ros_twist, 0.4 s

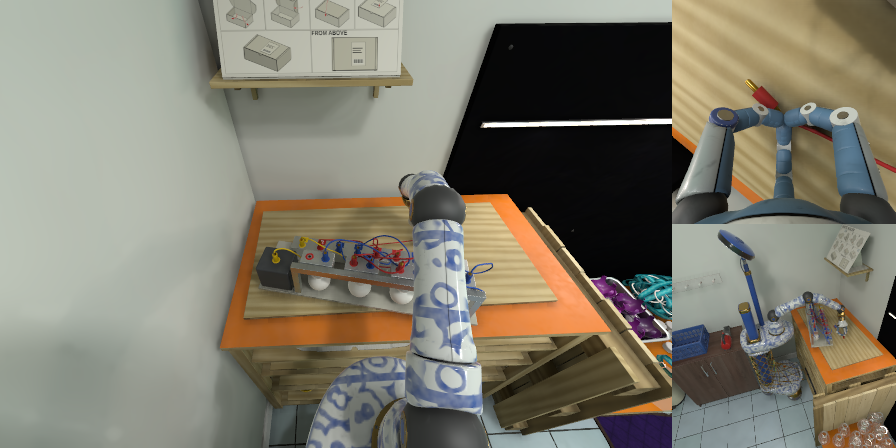R 635 -216 875, -4 -42 -91, 10 90 -42, 2, tips 0 -8 132, 8 4 133, -8 4 133. Base. Head -3 46. Camera 21 147 1597, 70 -4 -72, -5 -100 0

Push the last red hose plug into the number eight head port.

twist: {linear: {x: 0.000, y: -0.001, z: 0.004}, angular: {x: 0.00, y: 0.00, z: 0.00}}
gripper: {position: 0.000}
thumb: {thumb_x: 0.000, thumb_y: 0.018, thumb_z: 0.003}
index: {index_x: -0.017, index_y: -0.008, index_z: 0.001}
middle: {middle_x: 0.014, middle_y: -0.007, middle_z: 0.001}
cmd_vel: {linear: {x: 0.000, y: 0.000}, angular: {z: 0.000}}
head: {pan: 0.00, tilt: 0.00}
